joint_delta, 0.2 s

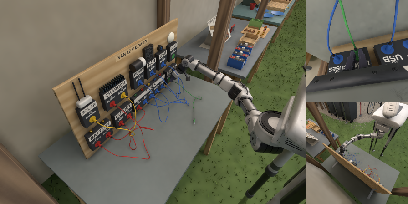R joints 61 81 -73 62 75 -72 -2, 907 -335 110, 49 1 -87, -1 100 0, 11. Torso joints 666. Base. Camera 328 646 946, 45 -58 -68, -80 -60 -1

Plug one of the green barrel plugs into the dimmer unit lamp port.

R481502503472498509491489 B500500500
